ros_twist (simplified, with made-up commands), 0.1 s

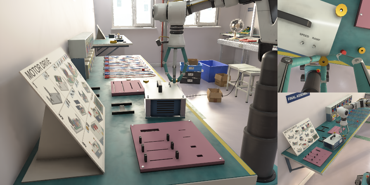R 447 -108 97, 0 0 -100, -48 -88 0, 19, tips 0 -16 198, 13 7 199, -14 8 199. Base. Camera 876 765 361, -27 -91 -32, -96 29 -1

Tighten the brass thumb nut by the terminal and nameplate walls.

twist: {linear: {x: -0.006, y: -0.008, z: 0.000}, angular: {x: 0.00, y: 0.00, z: -0.35}}
gripper: {position: 0.004}
thumb: {thumb_x: 0.000, thumb_y: 0.000, thumb_z: 0.000}
index: {index_x: 0.000, index_y: 0.000, index_z: 0.000}
middle: {middle_x: 0.000, middle_y: 0.000, middle_z: 0.000}
cmd_vel: {linear: {x: 0.000, y: 0.000}, angular: {z: 0.00}}
